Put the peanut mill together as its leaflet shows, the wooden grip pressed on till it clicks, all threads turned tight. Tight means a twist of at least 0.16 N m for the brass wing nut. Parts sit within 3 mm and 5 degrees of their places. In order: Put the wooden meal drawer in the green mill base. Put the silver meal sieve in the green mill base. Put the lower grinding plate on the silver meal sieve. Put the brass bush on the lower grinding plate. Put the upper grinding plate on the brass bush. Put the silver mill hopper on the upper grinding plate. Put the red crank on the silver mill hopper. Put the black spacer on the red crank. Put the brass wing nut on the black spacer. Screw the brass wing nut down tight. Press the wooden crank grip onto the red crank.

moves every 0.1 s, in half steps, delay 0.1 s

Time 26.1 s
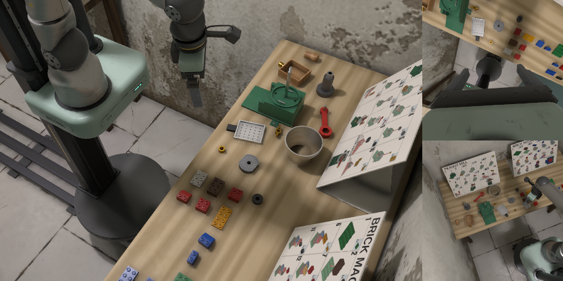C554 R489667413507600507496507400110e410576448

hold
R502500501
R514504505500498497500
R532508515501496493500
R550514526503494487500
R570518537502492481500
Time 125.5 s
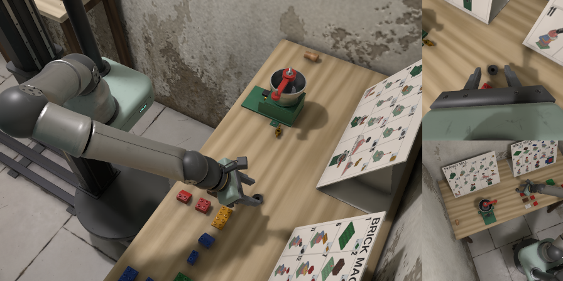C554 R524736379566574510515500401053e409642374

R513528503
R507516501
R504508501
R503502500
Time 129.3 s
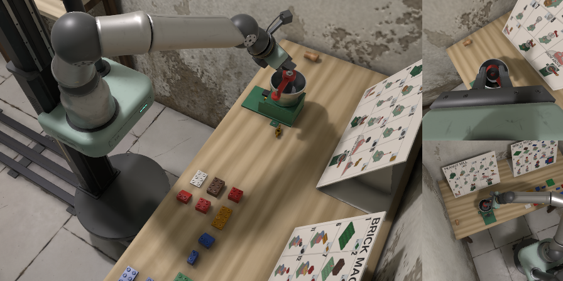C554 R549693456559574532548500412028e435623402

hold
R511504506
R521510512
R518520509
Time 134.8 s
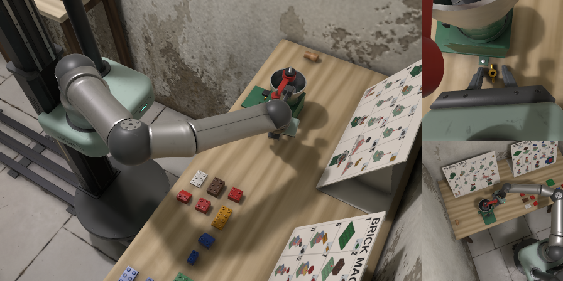C554 R545743437517587546594500465037e454672377

hold
R500488500
R496470502
R478450506500502500500
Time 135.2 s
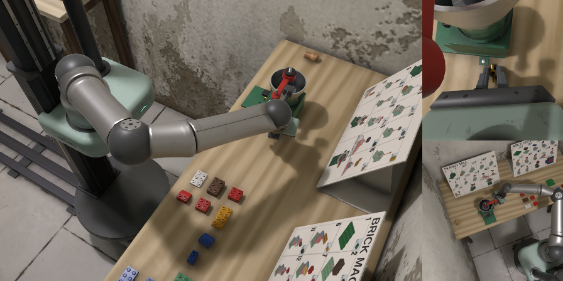C554 R545742437517587546594500465017e453671377

R451436510
R432426513500504500500
R421428517500504500500
R423426524500504500500
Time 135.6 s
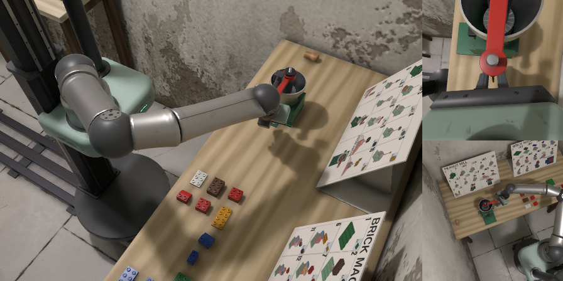C554 R536729439519587545593499463017e444661375

R433422531502506501500
R457422540502510501500e457436522
R492424547502512501500
R530430546500510500500
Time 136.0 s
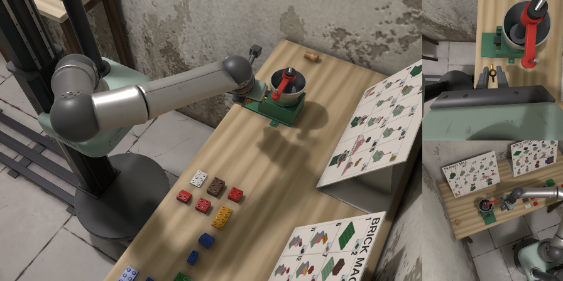C554 R522712446521587544591499458017e431646377

R569440536500508500500
R590450524500508500500
R596460516500508500500
R583468511500506500500
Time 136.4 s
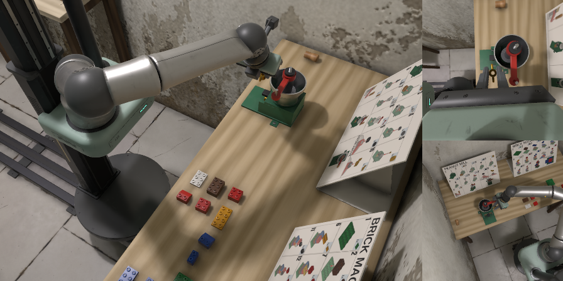C554 R534698454524588542587500451017e441641386

R561480507500504500500
R537488501
R520494500500502497500
R508498499
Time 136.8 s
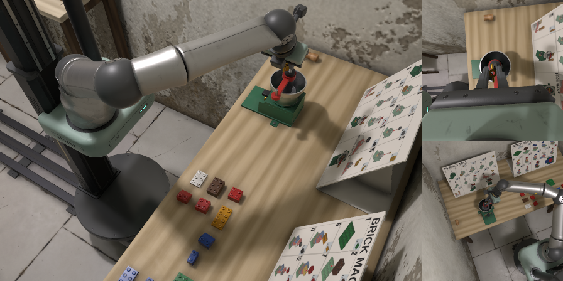C554 R548693456525588542586500449017e452643393

R503500500
hold
R500500500
hold
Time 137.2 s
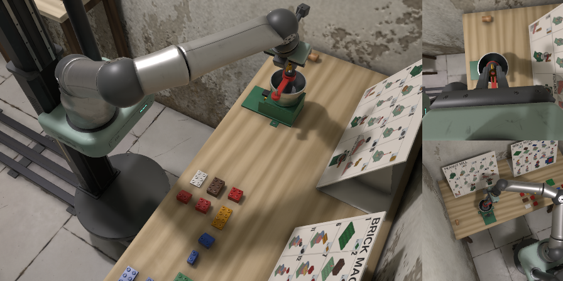C554 R550693456526587541586499448017e453643393

hold
R507506511
R513512523
R511518519
R504520505
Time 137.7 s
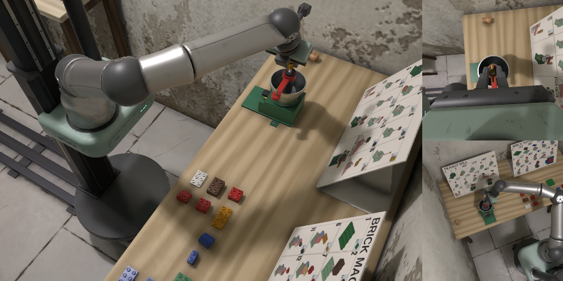C554 R551695459525587541586500448017e455643394

R500518500
R500514500
hold
hold
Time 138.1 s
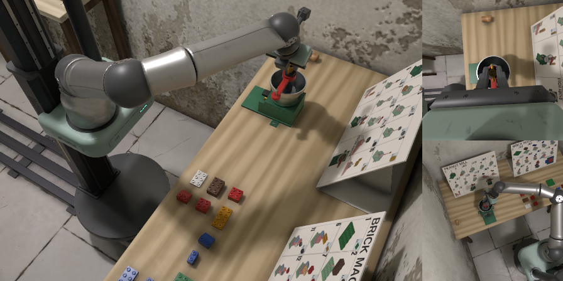C554 R552698459526587541586499448017e456645394

R501502498500500500520
hold
hold
hold
R500500500495500504500
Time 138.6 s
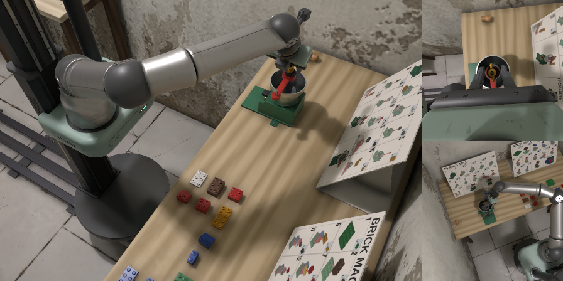C554 R552698459526587541586499448037e456645394

R498502499484500511500
R497504498468500518500
R496504495454500527500
R498502496452500529500
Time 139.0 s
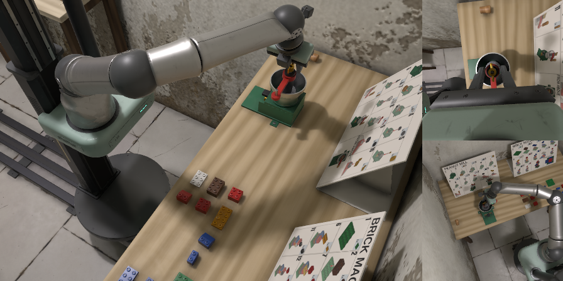C554 R551699458518594530586499448037e459642401

R500500497464500523500
R498498496477500513500
R498500499487500507500
hold
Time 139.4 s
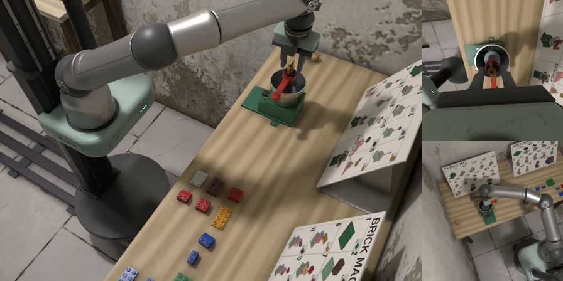C554 R551699457502600503586500449037e468639416

R500502500497500500500
hold
hold
hold
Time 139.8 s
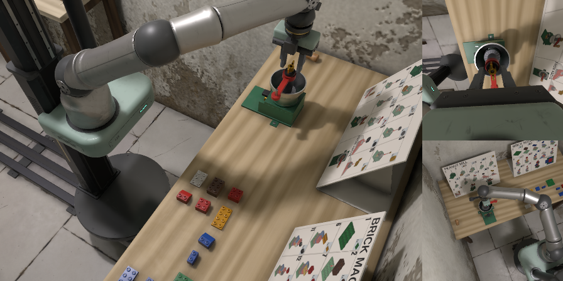C554 R551699458501600500586499448037e469639418

R518500509500496500500
R538500517500492500500
R544502506500492500500
R539500489500492500500
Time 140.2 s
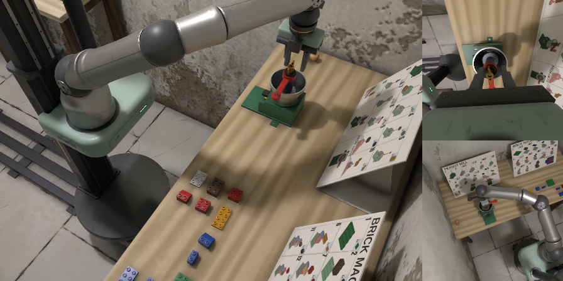C554 R555699459501600500587499451037e473642421

R524500473500492500500
R507502462500492500500
R490500457500492500500
R480500464500490500500
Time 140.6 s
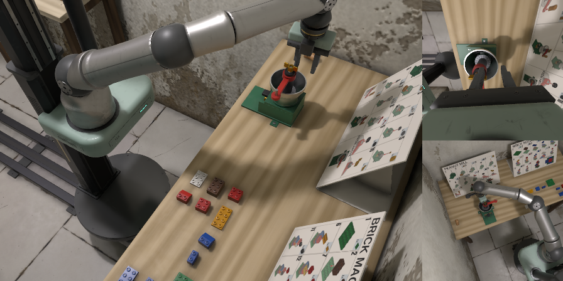C554 R560699455500600500590500457037e476646422

R468498483498490499500
R462500503500492500500
R473500522500492500500
R486500537500490500500
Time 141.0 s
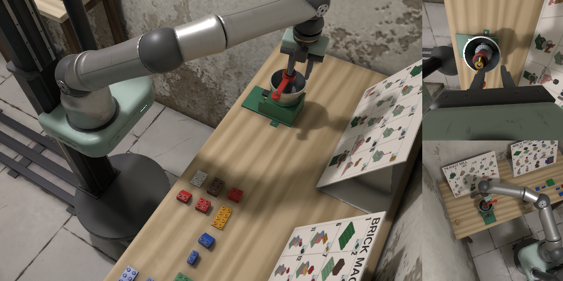C554 R554699451501600500593499463036e470642416

R500500548502490501500
R515500552503490500500
R528500532500492500500
R537500511500492500500
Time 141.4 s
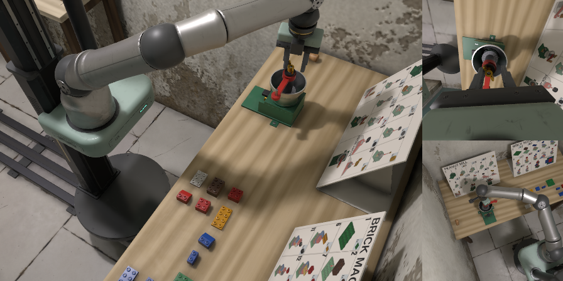C554 R554699459500600500595500470037e472642419

R537500488501492498500
R526502470501492498500
R511502463500492500500
R497502455498492499500
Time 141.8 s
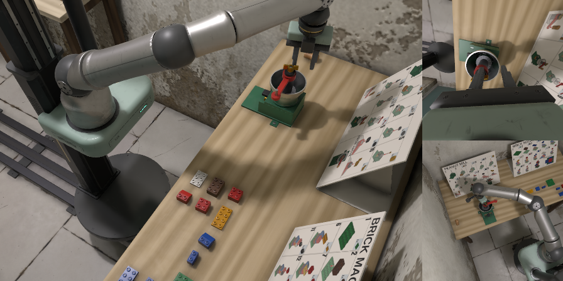C554 R560699459500600501597500476038e477647423

R479500468498492499500
R467498484500492500500
R462500503499490502500
R468498525500490500500
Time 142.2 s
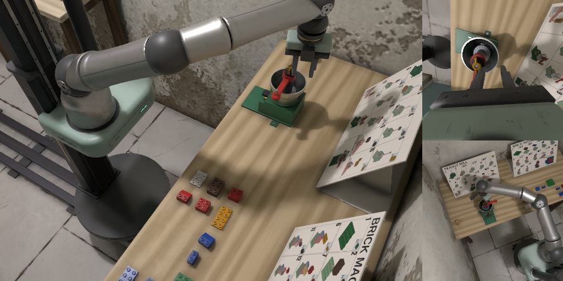C554 R557699452501600500598499482037e473645417

R483500538502490501500
R499500547502490501500
R516500545502492501500
R528500532502492501500
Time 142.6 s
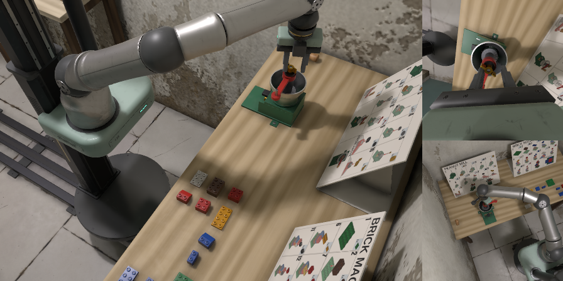C554 R553699458501600499599499489037e472643417

R539500512501492498500
R540502488501492498500
R524500473501492498500
R509500462498492499500
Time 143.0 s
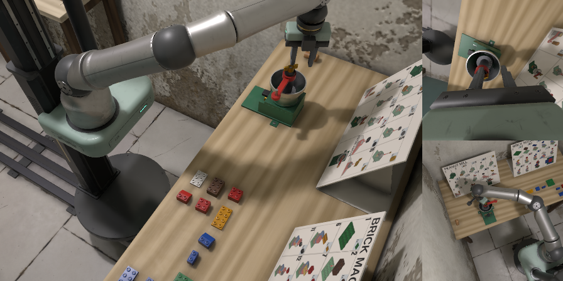C554 R559699461500600501600500496038e477648423

R491500463498492499500
R481502465500490500500
R469500481500490500500
R459500504500490500500
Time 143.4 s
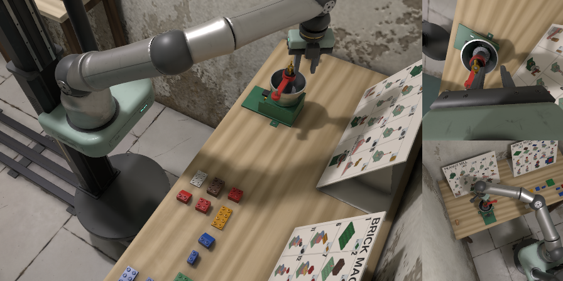C554 R559700453501600500600499502037e475647418

R470500525499492502500
R485500539500492503500
R499500547502490501500
R509500547502490501500
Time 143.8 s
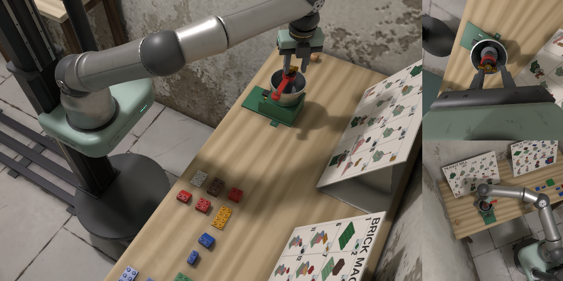C554 R553700456500600500600500509037e472644416

R527500531500492500500
R541500512501492498500
R535502487501492498500
R523502470501492498500
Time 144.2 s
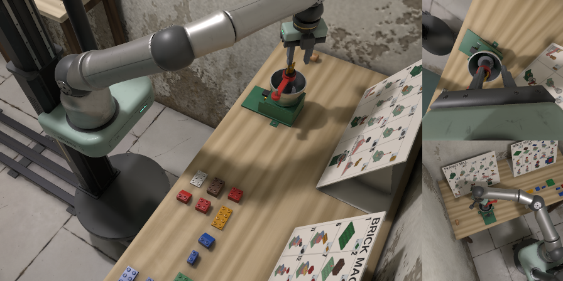C554 R557700463500600500599500516038e477647422

R509502459500492500500
R500500457500492500500
R482500468500492500500
R464500485500490500500
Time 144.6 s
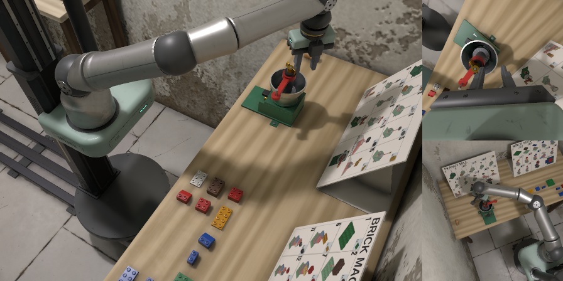C554 R560700456500600501598500522037e477649420

R464500507499490502500
R471500528499492502500
R480500542500492500500
R485500542500492500500
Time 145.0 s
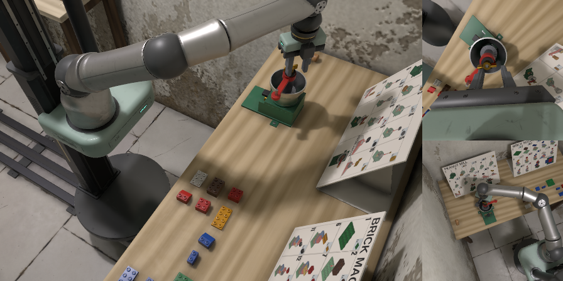C554 R554700456500600500596500528037e473646415

R490500510502494501500
R493500479
R496500476
hold
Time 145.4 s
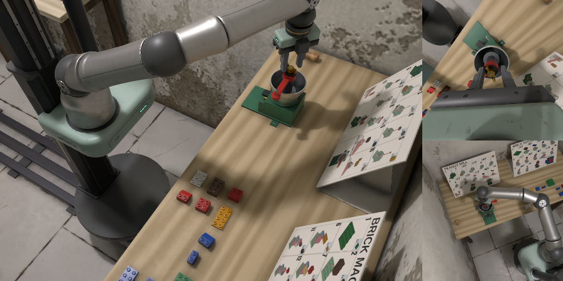C554 R551700458500600500595500532037e472645415

hold
R500500500500500500463
R500500500
hold
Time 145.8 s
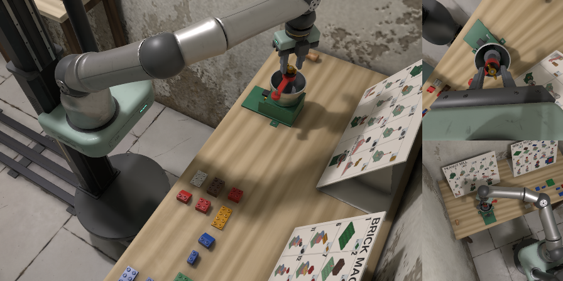C554 R551700458500600500595500533030e471645414

hold
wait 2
R501500498498512499500
R501500498498528499500
R501500498500548500500
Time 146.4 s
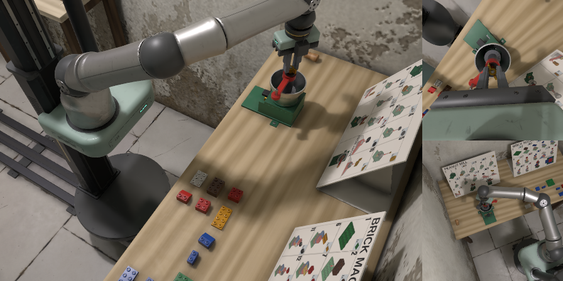C554 R551700458500600500596500529017e471644414

R501500498500568500500
R501500498500582500500
R501500498500590500500
R501500498498594499500
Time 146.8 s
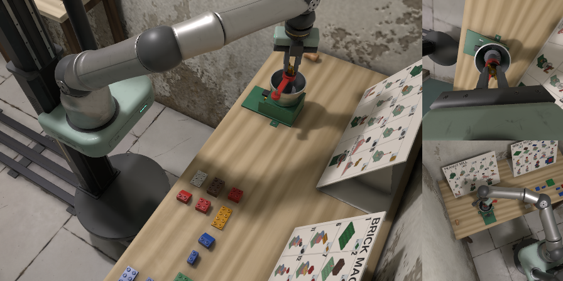C554 R551700458500600501598500482017e470641416

R501498498498592499500
R501498498500582500500
R500498500500568500500
R500500500500548500500
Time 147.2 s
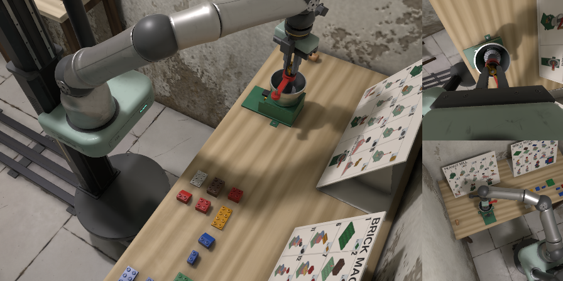C554 R551700457500600500565500424018e468637420

R500498500500532500500
R501498498500520500500
R501498498500514500500
hold
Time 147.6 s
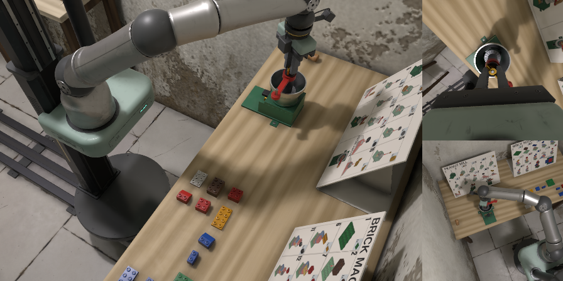C554 R551700457500600500546500411018e468636421

hold
R502500501500508500516
hold
R500500500
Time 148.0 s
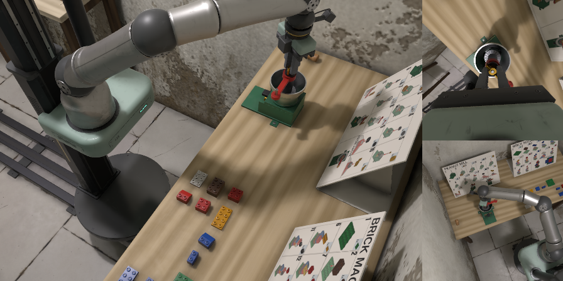C554 R551700457500600500544500410032e468636422

hold
R500496500
R502482501500502500500
R502464507500504500500
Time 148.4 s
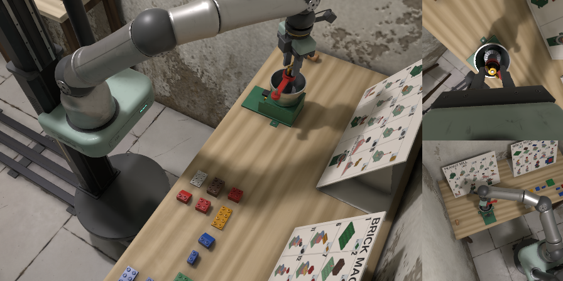C554 R551700457500600500541500409034e468636422

R510452526502516501500
R522452547504530501500
R533478569506540502500
R537506579506542502500
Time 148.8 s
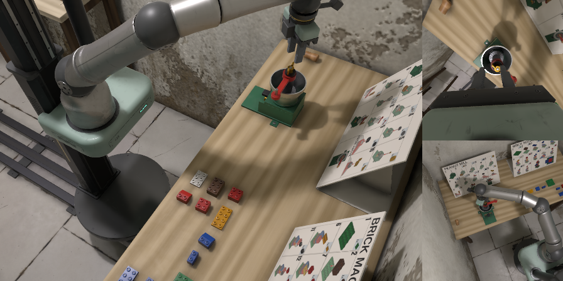C554 R553690463500600502530502404034e470635428

R541534585507538501500
R540548582506536499503
R541556580506534499500
R539560581506532499500
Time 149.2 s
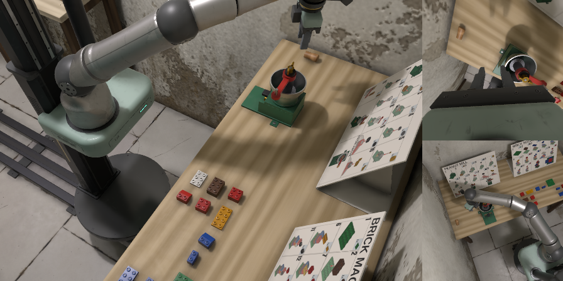C554 R562696481500600507499507400038e480643441

R537562577507530498500
R538564575505532496500
R538564572505534496500
R535566573507534498500
